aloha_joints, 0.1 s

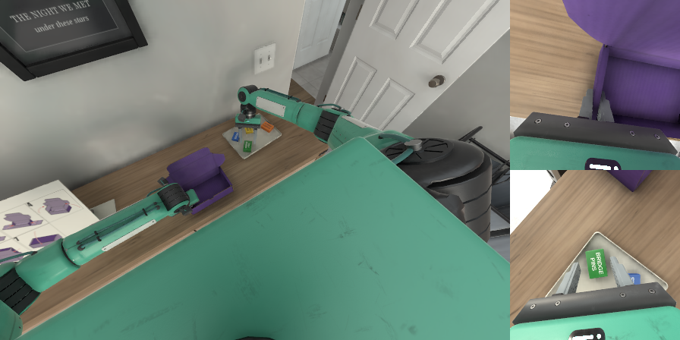R joints 45 34 -52 63 75 -94 -124, 599 -304 57, -34 26 -90, 61 80 0, 55. L joints 50 28 -95 104 35 -76 87, 463 66 26, 24 0 -97, 2 -100 0, 9. Torso joints 883. Base. Camera 111 -36 766, 41 -26 -87, -53 -85 0
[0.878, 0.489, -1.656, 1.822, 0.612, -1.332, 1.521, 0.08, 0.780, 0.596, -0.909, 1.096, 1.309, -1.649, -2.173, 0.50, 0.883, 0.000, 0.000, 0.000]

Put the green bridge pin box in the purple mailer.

[0.877, 0.487, -1.654, 1.804, 0.643, -1.323, 1.502, 0.00, 0.768, 0.577, -0.915, 1.055, 1.292, -1.614, -2.193, 0.47, 0.883, 0.000, 0.000, 0.000]
